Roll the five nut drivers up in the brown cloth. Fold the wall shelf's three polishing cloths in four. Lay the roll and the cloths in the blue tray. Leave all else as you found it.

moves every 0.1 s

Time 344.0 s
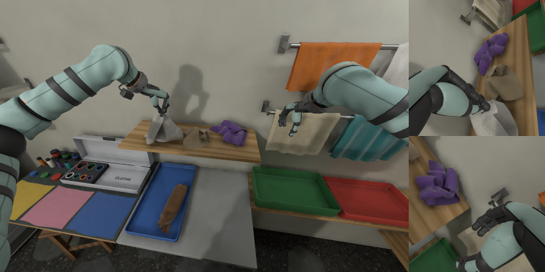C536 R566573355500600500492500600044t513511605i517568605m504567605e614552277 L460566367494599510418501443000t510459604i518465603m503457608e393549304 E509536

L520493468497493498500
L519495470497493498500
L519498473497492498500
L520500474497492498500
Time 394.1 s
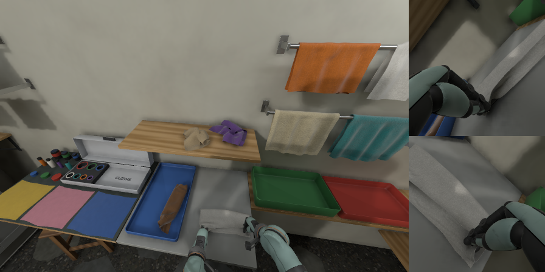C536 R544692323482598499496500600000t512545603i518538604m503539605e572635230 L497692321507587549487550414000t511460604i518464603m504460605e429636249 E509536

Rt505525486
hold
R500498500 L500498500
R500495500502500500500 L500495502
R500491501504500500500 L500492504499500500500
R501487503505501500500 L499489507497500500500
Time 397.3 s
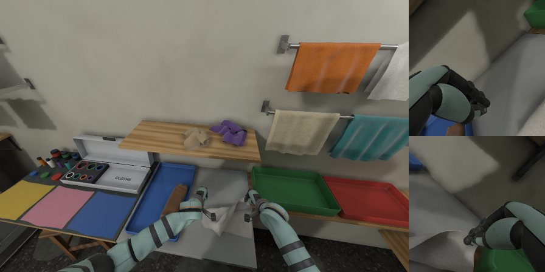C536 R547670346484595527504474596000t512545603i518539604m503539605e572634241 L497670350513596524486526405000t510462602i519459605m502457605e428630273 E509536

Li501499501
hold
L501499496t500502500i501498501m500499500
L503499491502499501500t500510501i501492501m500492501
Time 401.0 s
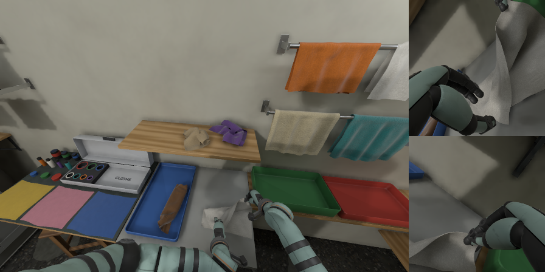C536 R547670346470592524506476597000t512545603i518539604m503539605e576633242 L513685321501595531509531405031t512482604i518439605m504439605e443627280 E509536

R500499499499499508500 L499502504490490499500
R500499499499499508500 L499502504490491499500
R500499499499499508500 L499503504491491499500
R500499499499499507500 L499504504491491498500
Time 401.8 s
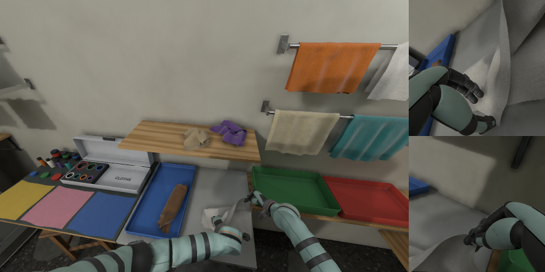C536 R547670346449584520508482598000t512545603i518539604m503539605e584629244 L512691324499600503536503407031t512482604i518439605m504439605e452627279 E509536

R500499499499500506500 L499508501496495499500
R500499499499500504500 L499506500
R499498499500500503500 L499504499
R499498499
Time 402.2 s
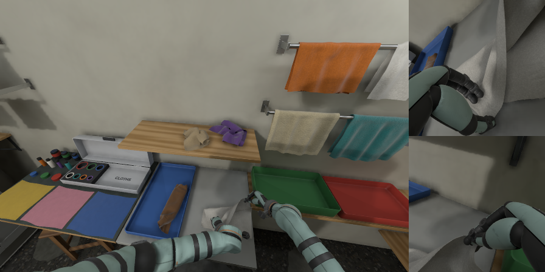C536 R547670346444581520510483598000t512545603i518539604m503539605e586628244 L512694324500600500539500408030t512482604i518440605m504439605e454626279 E509536

L499499500
Lm500499501
hold
Li500499501m499499501
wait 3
Lm500499500
L499500499m500498500
Li500500499
hold
L499501499
Li500499500
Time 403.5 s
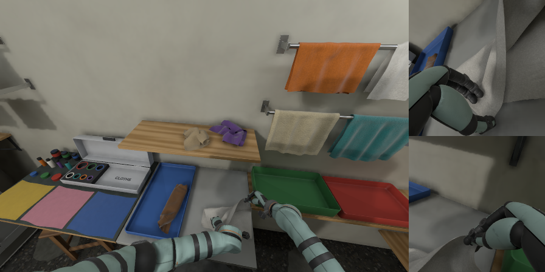C536 R547670346444581520510483598000t512545603i518539604m503539605e586628244 L512694324500600501539501408031t512482604i518439605m504439605e454626279 E509536

L499500499
Lm501499501
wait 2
Lt500499500
Lt500495500i500503501m500504501
hold
Lt500495500i500504500m500505500
L499501499t500496500i500506500m500505500
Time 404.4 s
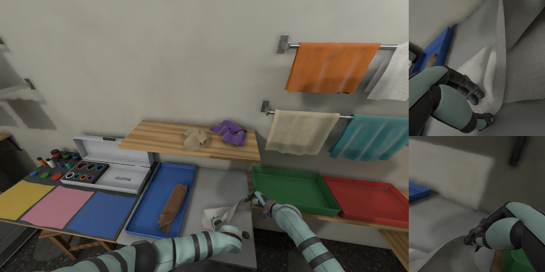C536 R547670346444581520510483598000t512545603i518539604m503539605e586628244 L512694325500600501539501408024t513478604i518441606m504442605e454626279 E509536

Lt500496500i500506500m500505500
Lt500496500i500505500m500505500
Lt500496500i500506500m500505500
Lt500496500i500506500m500505500
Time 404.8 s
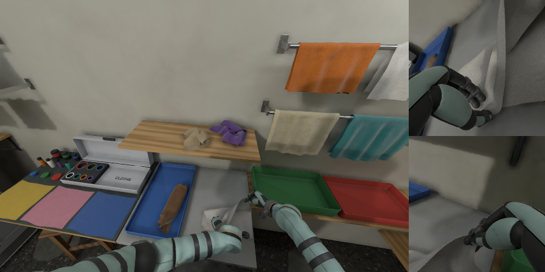C536 R547670346444581520510483598000t512545603i518539604m503539605e586628244 L512694325500600501539501408012t513473605i518448606m504449605e454626279 E509536

Lt500496500i500506500m499505500
L499500499t500495500i500506500m499505500
Lt500495500i500506500m500505500
Lt500495500i500506499m500505500
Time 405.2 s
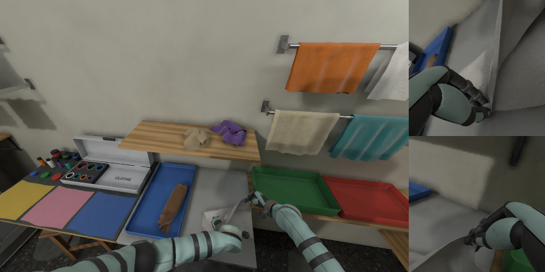C536 R547670346444581520510483598000t512545603i518539604m503539605e586628244 L512694325500600501539501408002t513469605i518454606m503455605e454626279 E509536

L499501498t500494500i500507498m500505500
Li500507498m500506500
L499501499t500495498i500504498m500502499
Lt501482493i498513495m501506497
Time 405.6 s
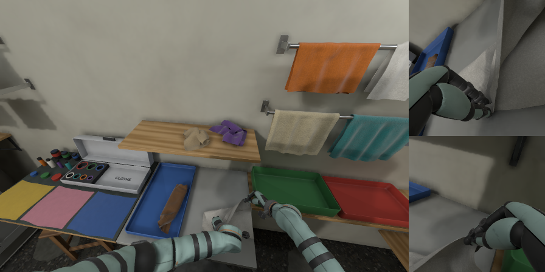C536 R547670346444581520510483598000t512545603i518539604m503539605e586628245 L512694325500600501539501408000t513469606i518456606m503458606e454626279 E509536

Lt503470487i497519491m501510495
L499500499t504464482i497522488m501512493
hold
Li497523488m502511493
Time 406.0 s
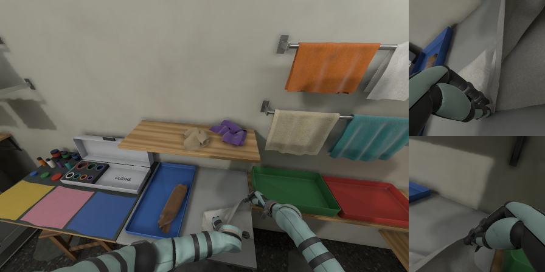C536 R547670346444581520510483598000t512545603i518539604m503539605e586628244 L512694325500600500539500408000t513468606i519456606m504458606e454626279 E509536

L499501499m501512493
hold
hold
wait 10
L498497500500501500500
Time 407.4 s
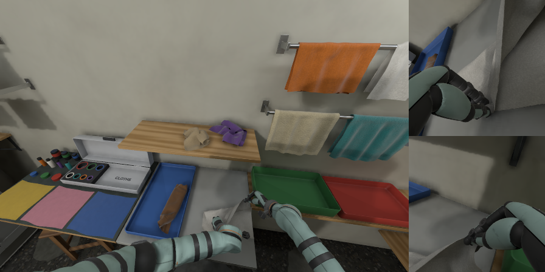C536 R547670346444581520510483598000t512545603i518539604m503539605e586628244 L512694324500600500539500408000t513468606i518456606m502458606e454626279 E509536

L497495500500503500500
L497492501500504500500
L496489502500505500500
L495487503501507500500
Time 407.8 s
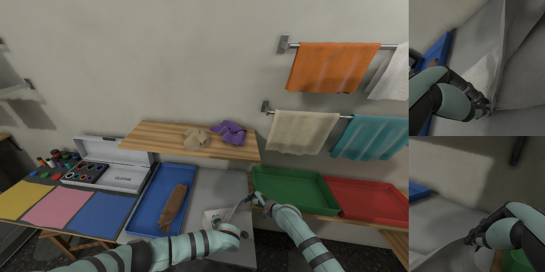C536 R547670346444581520510483598000t512545603i518539604m503539605e586628244 L511691325500600500533500406000t513468606i518456606m502458606e450626280 E509536

L494487504502509500500
L493488505502509500500
L494490506502508501500
L495492505502506501500
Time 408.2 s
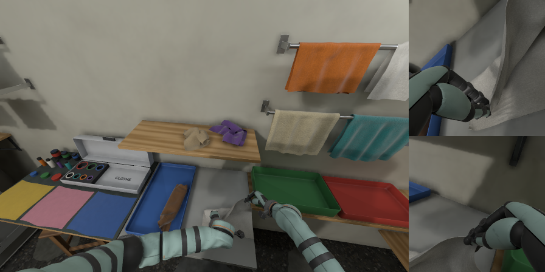C536 R547670346444581520510483598000t512545603i518539604m503539605e587628244 L509686328499600503520503402000t513468606i518456606m502458606e444626283 E509536

L496494504502504500500
hold
L499498499500501500500
L499498499
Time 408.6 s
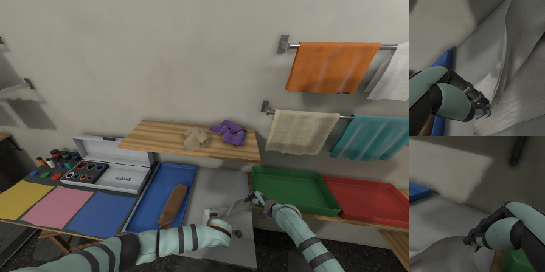C536 R547670346444581520510483598000t512545603i518539604m503539605e586628244 L508685329499600505516505401000t513468606i518456606m502458606e442625284 E509536

hold
hold
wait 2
R499498500 L497496501500501499500
L495493504501503498500
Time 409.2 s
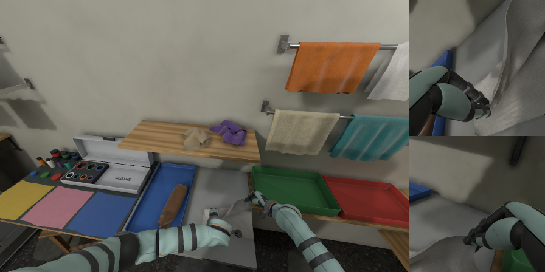C536 R547670346444581520510483598000t512545603i518539604m503539605e586628244 L508685329499600505516505401000t513468606i518456606m502458606e441625284 E509536

R499499501 L493489508501505497500e485493511
R499499502 L492487511501507497500e481490514
R498499503 L491486513501508496500e479488514
R499499502 L490485515501509495500e478487514
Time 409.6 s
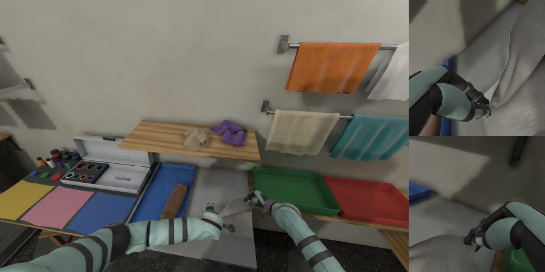C536 R547671347444581520510483598000t512545603i518539604m503539605e586628246 L505680334505600506506506400000t513468606i518456606m502459606e433621290 E509536

R499498502 L491486516502509495500e478485514
R499499502 L491488516502509495500
R499499502 L492489517501509496500m502511494
R499499502 L492491517501509496500
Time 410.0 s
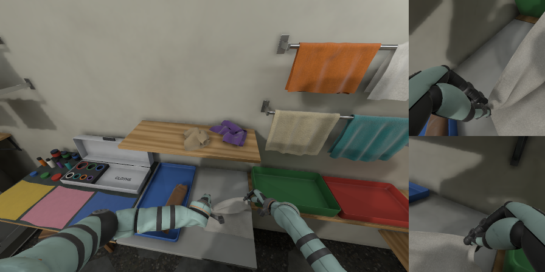C536 R547671349444581520510483598000t512545603i518539604m503539605e586628247 L501675342513599507493508401000t513468606i518456606m503459606e424614295 E509536

R499499503 L492493518501509495500
R499498503500499499500 L493493520501510494500
R500498502 L494494520501510495500
R500499502500500500500 L495495520501510495500
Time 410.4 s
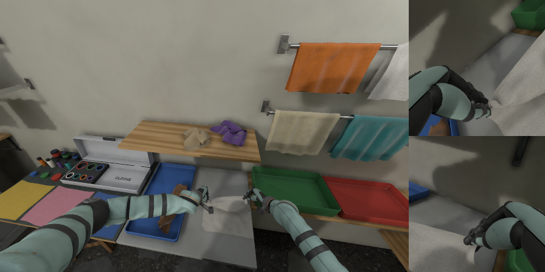C536 R546671350445581519509483598000t512545603i518539604m503539605e586627249 L499672351521598506479511403000t513468606i518456606m503459606e418608300 E509536

R499499502 L496495519501510495500e496483512
R499499502 L496496518501508496500e498484512
L497497514501506497500
R500498500 L498498509500505498500
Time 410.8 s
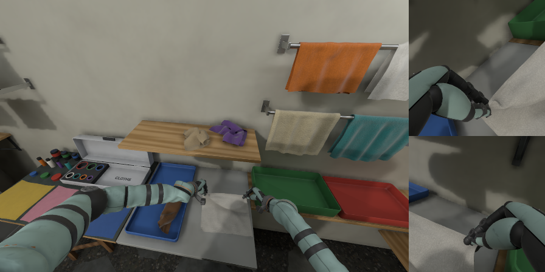C536 R546671351444581519509483598000t512545603i518539604m503539605e586627249 L498671358528596504467513406000t513468606i518456606m503459606e417601304 E509536

L499497504
L499498500
hold
hold
hold
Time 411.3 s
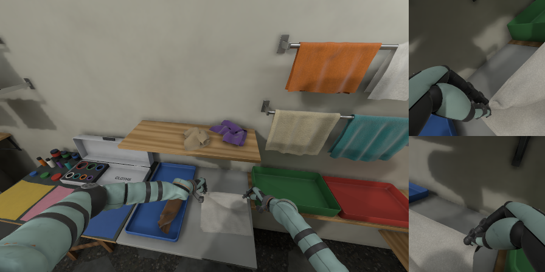C536 R546671351444581519509483598000t512545603i518539604m503539605e586627250 L497671360529596503465513407000t513468606i518456606m503459606e417600305 E509536

R500499496 L500499496
R501499492501500499500 L500499492501500500500
R501499488502501498500 L501499487
R501499485502501498500 L501499483501500501500
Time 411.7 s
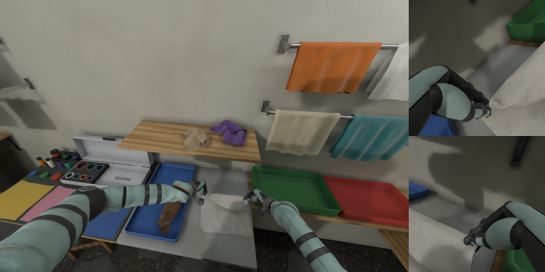C536 R547671348446582521509482598000t512545603i518539604m503539605e586628246 L497671357529596504465514407000t513468606i518456606m503459606e416602303 E509536

R501500484502500497500 L500500481
R501502483502500497500 L501501481501500501500
R501504483502500498500 L501503481501500502500
R501505483502499498500 L500504482
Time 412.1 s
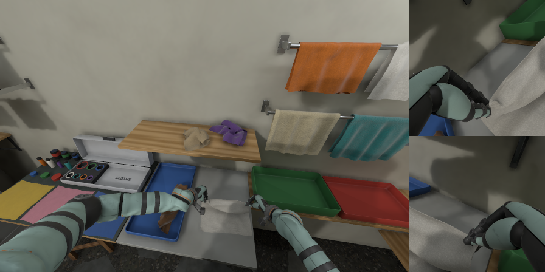C536 R547672342449583523509478597000t512545603i518539604m503539605e586630239 L498672349526596505465515407000t513468606i518456606m503459606e414606300 E509536

R500507484502499497500 L500506482501500502500
R500509485502499497500 L501508482501500502500e500508492
R499511484503498497500 L501510482500500502500e502508492
R499511485503498497500 L500511483500500502500e502510491
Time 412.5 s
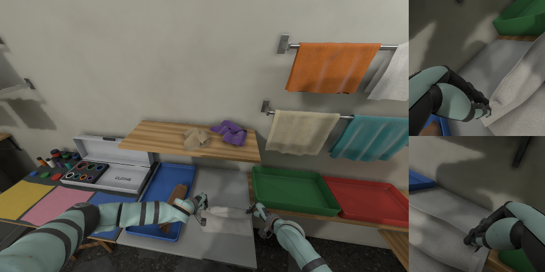C536 R548677335453584525506474596000t512545603i518539604m503539605e586631232 L498677341524597506465514407000t513468606i518456606m503459606e413610296 E509536

R500511486502499498500 L500512484501499502500e502511491
R500511486502499497500 L500512485501499502500
R499511487502499497500 L500512485500500502500
R499511487502499497500 L500512486500500503500
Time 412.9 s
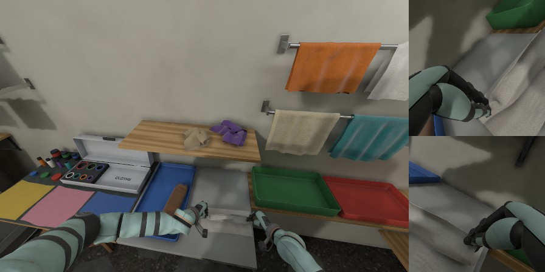C536 R548682329456585527503471596000t512545603i518539604m503539605e586631228 L498682335520598507465514407000t513468606i518456606m503459606e414614292 E509536

R500512487503499496500 L500514486500500503500
R500512488503500496500 L500514487500500503500
R499512489502500497500 L500513489500500503500
R499510491502499497500 L500511490500500502500
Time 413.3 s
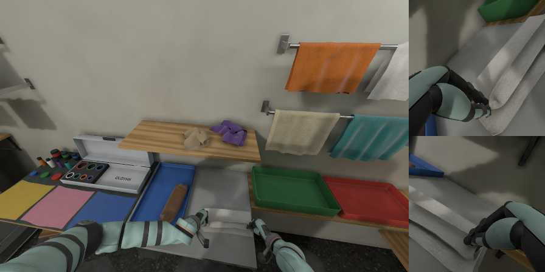C536 R548688324460587530501467594000t512545603i518539604m503539605e585632224 L498689330516599507465512407000t513468606i518456606m503459606e416618288 E509536

R499508493 L500509492
R499505495501500499500 L500506495500500501500
R499502497 L500502497
hold
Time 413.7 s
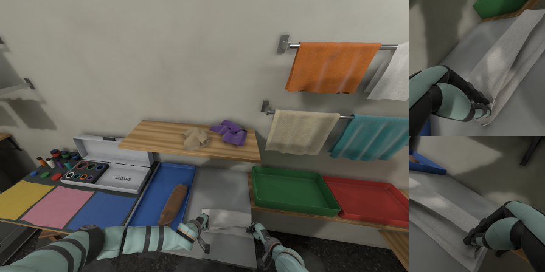C536 R547692322462587532499466594000t512545603i518539604m503539605e584632223 L498692327514599507465511407000t513468606i518456606m503459606e418620286 E509536

R500499499
hold
hold
R499497500498500498500t505524486i497483490 L500499499499499501500t504467483
R498497501496500497500t503512494i498492496m500499498 L500499499498499502500t502476489i498515493m501504496
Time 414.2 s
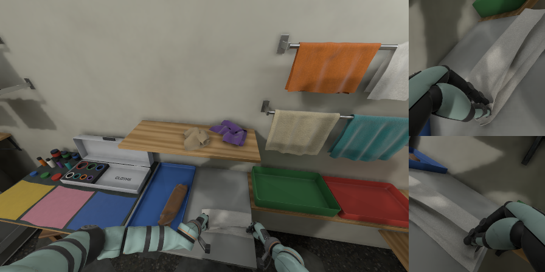C536 R547691323463588530499468595000t512545603i518539604m503539605e583632223 L498692327513599506466510407000t513468606i518456606m503459606e418620286 E509536

R498497502494501496500t501487502i500512502m500515501 L499499500497500503500t500496497i500498499m501492499e503495508
R498496502492502495500t501472503i502525502m500524501 L499500500496500503500t500511499i499487500m501486500
R499495502491502495500t502467503i501526501m500528501 L499500499496500503500t499514499i499485499m500488499
R499495502491501495500t503463503i501523502m502525500 L500499499496500503500i499487499m500488500
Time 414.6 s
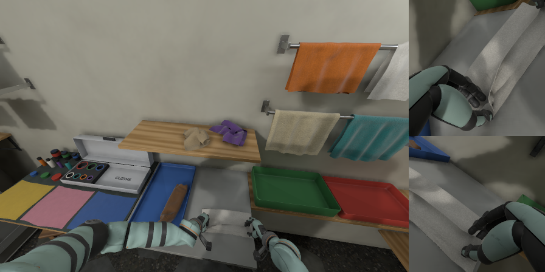C536 R547691323470594519499480598029t513521605i519562606m503563606e576635223 L498693327509600500465503406019t513477604i518444605m503446605e420619289 E509536

R499496502493501495500t501481499i499511499m501511499 L500499499497500503500t500506500i500494500m500494500
R499497501495501496500t500492499i499504499m501503500 L500499499498500502500
Rm500499500
Rt499500500 Li500501500
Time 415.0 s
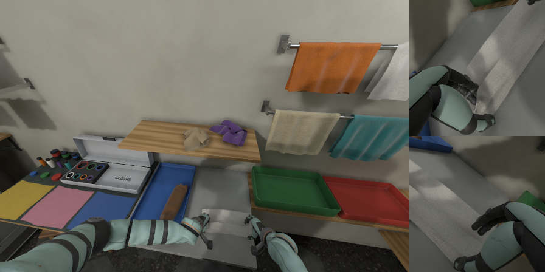C536 R547690324474596513499486599047t513509604i518568605m504569605e572636225 L498693327506600497465500406027t513480604i518441606m504441605e421618290 E509536

hold
hold
Rt500501500
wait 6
R500497500500500501500 L500498497499500502500
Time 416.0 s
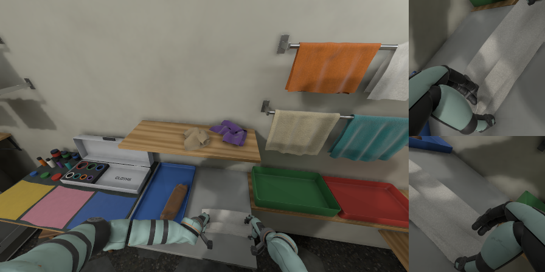C536 R547690324474596513499486599046t513510604i518568605m504569605e572636225 L498693327506600497465500406026t513480604i518441605m504441605e421618290 E509536

L500497495498500503500
R501496500499500502500 L502496492497500504500
R502495500499499503500 L503496490496500505500
R503495501499499503500 L504496489496501505500
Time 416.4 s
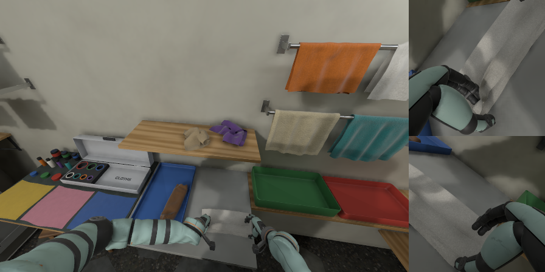C536 R547689324472595512499487599046t513510604i518568605m504569605e574635226 L498692324501600494465494406026t513480604i518441605m504441605e422618291 E509536

R502495501499500503500 L505497488497501504500
R502495501499500504500 L507498488
R502494501499499504500 L509498488
R502494501499499503500 L510499491e509502500
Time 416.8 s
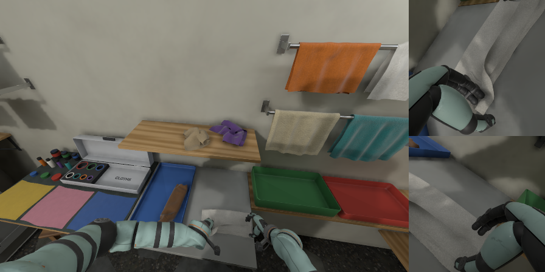C536 R548687325466593510499489599046t513510604i518568605m504569605e578634227 L501692319497599490465490407026t513480604i518441605m504441605e425619290 E509536

R503494501499500503500 L510499494500500501500
R503495501499500504500 L512499496
R502495501499500504500 L512499498
R502495501499500503500 L511498498
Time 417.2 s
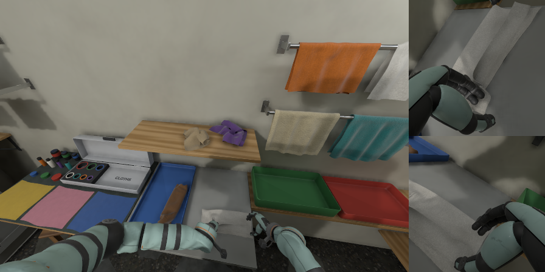C536 R549686326462592509499490600046t513510604i518568605m504569605e581633228 L506692317496599490465489407026t513480604i518441605m504441605e430620290 E509536

R502495501499499503500 L510498498
R501496500 L509498499
R501497500500500501500 L506499499
hold
